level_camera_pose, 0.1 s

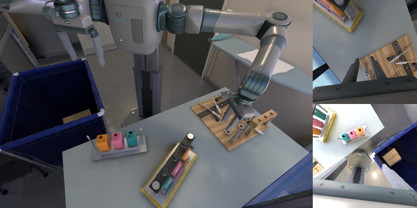R -287 318 538, 0 100 0, -95 0 30, 128. L 357 580 397, -1 100 0, -11 0 99, 40. Base. Camera 789, 1 74 67, 100 -1 0
R428579385500600500405500530128 L589645349499600500489500599040 B500500500

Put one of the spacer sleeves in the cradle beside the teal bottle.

L606651350500600500490500600040
